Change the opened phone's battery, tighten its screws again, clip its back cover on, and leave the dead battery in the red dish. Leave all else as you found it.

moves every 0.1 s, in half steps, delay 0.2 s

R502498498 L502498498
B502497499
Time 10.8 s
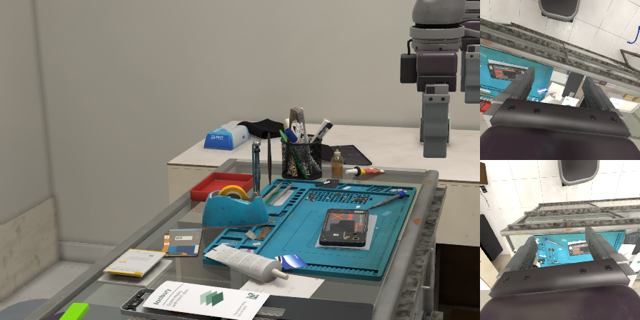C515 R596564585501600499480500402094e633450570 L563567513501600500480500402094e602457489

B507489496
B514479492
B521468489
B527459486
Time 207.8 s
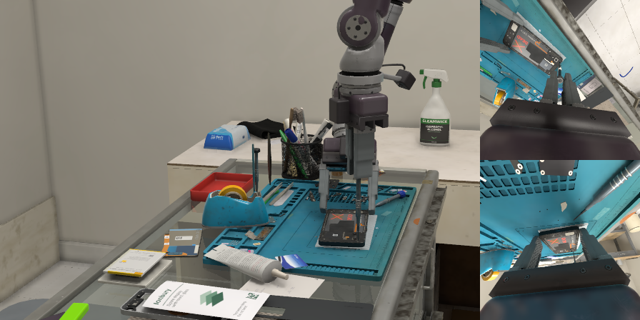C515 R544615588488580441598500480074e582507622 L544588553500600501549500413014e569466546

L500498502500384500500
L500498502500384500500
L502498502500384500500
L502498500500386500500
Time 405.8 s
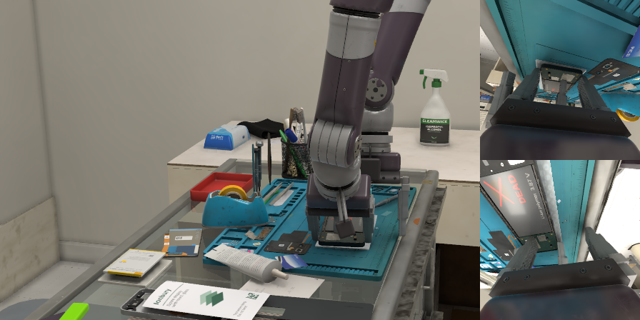C515 R549615560496597477598499481093e585501591 L538615559512582556402501521074e551501528

R505502509
R505502511
R507502513
R507502513
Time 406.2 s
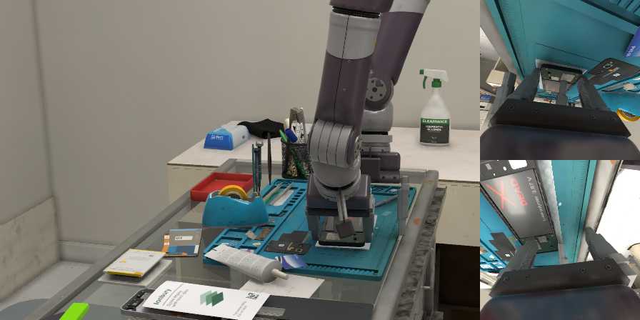C515 R549615561496597477598499481093e585501592 L538615559512582556402501521074e551501528

hold
R509502511
hold
R507504511
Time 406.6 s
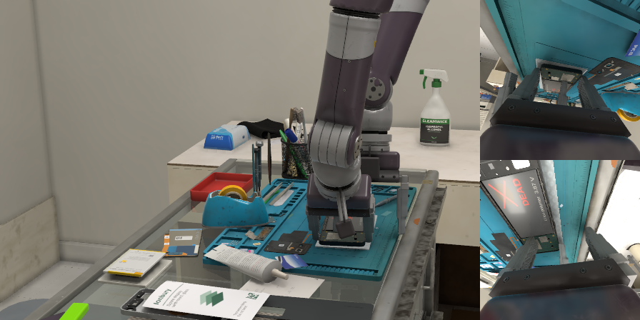C515 R549615562496597477598499482094e586501592 L539615560513581557402501521074e551501528

R507504511
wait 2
R509502511
R509500509
hold
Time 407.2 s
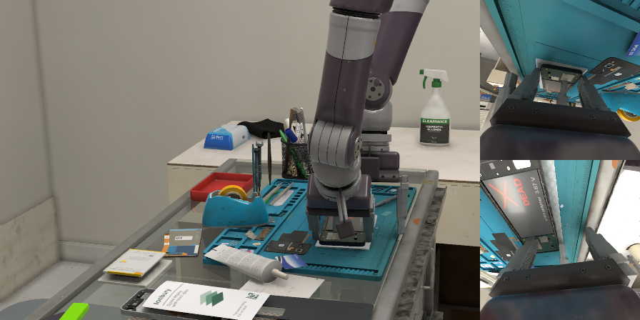C515 R549615562496597476598500482094e586501592 L539615560513581557402501521074e551501528

R507500507
hold
R504498502
hold
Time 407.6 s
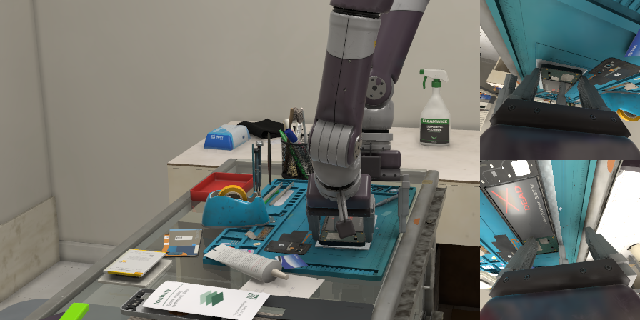C515 R550615563497597477598499481094e586500592 L538615559513582556402501521074e551501528

hold
hold
hold
R501486510502498500500
R500474520504490502500
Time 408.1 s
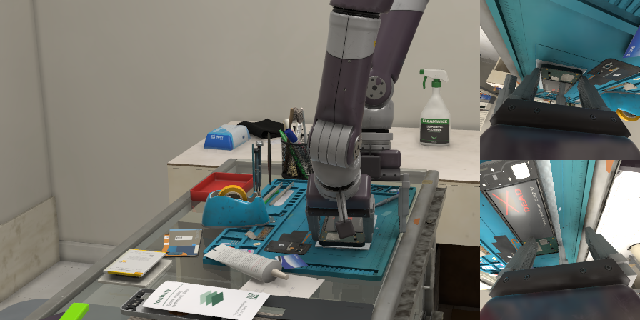C515 R550615563497597478598499480094e586500592 L538615559513582556402501521074e551501528

R488474535510470505500
R479484548517448506500
R475492548521428508500
R476496540521418508500
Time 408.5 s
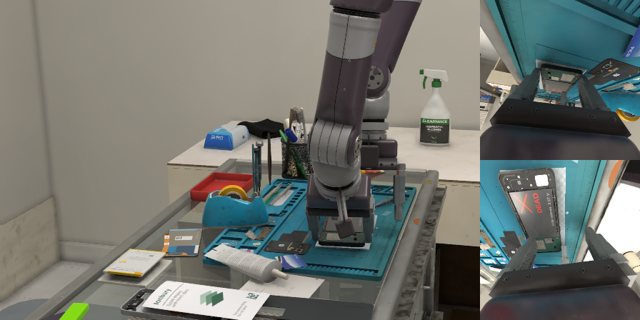C515 R548610569498599484600502501094e585497595 L538615559512582556402501521074e551501528

R479500526517412508500
R484502516515408506500
R485502512514406503500
R485502510512408501500
